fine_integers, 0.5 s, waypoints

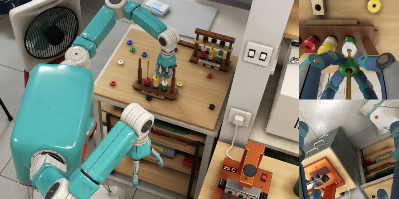R 349 -296 1197, 0 0 -100, 0 100 0, 126, tips 0 -73 123, 72 0 123, 0 72 123, -72 0 123. L 428 376 898, -1 1 -100, 89 46 0, 23, tips 0 18 123, 18 0 123, 0 -18 123, -18 0 123. Base. Camera 400 -1029 2349, -2 65 -76, 100 6 3
34924,-29619,119744,5,31403,-6,12610,0,-7255,12322,7239,0,12327,0,7238,12328,-7238,0,12328,42802,37637,89845,-16310,-26714,-66,2264,0,1758,12273,1756,0,12313,0,-1847,12281,-1791,0,12314,0,0,0

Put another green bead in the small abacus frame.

34929,-29634,119743,7,31403,-5,12610,0,-7253,12323,7235,0,12329,0,7235,12329,-7235,0,12329,42753,37618,87588,-16326,-26735,-73,759,0,1264,12083,858,100,11914,0,-1180,12010,-891,100,11914,-16,0,-1
